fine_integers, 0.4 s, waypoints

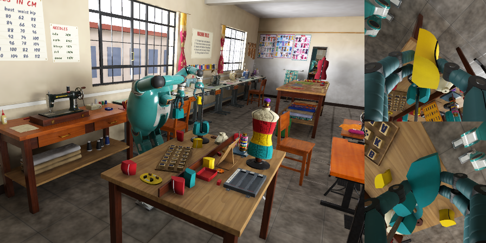R 346 -95 1044, 4 -19 -98, -89 44 -12, 37, tips 0 -27 145, 12 28 146, -12 27 147. L 292 331 1070, 14 -17 -98, 80 60 1, 29, tips 0 24 145, 12 -21 146, -12 -23 147. Base. Camera 1414 -1737 1492, -51 82 -27, 84 54 5
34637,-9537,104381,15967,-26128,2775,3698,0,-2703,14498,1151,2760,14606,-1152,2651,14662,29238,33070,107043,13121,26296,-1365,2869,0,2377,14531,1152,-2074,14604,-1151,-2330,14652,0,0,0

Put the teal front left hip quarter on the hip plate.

41058,5314,100843,17769,-24997,2569,2309,0,-1256,14033,1151,1406,14269,-1152,1540,14333,29217,33075,107143,13117,26275,-1375,1467,0,906,14078,1151,-1150,14349,-1151,-900,14231,-2,-24,1
